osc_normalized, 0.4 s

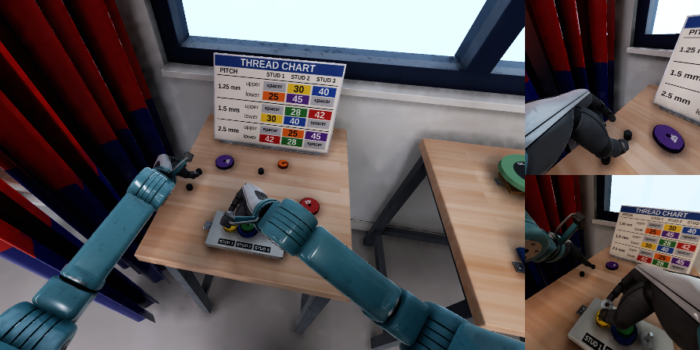R 462 46 831, 9 57 -82, 99 -16 -1, 8, tips 15 29 124, 16 60 125, 7 45 62. L 637 173 799, 47 -45 -76, -69 -72 0, 25, tips 15 -19 124, 15 -75 125, 6 -43 74. Base. Head -4 50. Camera 156 -5 1331, 64 -4 -77, -7 -100 0

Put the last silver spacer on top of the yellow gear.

[0.009, 0.018, -0.020, -0.002, -0.002, 0.017, 1.00, 0.000, 0.000, 0.000, 0.000, 0.000, 0.000, 0.000, 0.000, 0.000, 0.000, 0.000, 0.000, 0.000, 0.000, 0.000, 0.48, 0.000, 0.000, 0.000, 0.000, 0.000, 0.000, 0.000, 0.000, 0.000, 0.000, 0.000, 0.000, 0.000, 0.000]
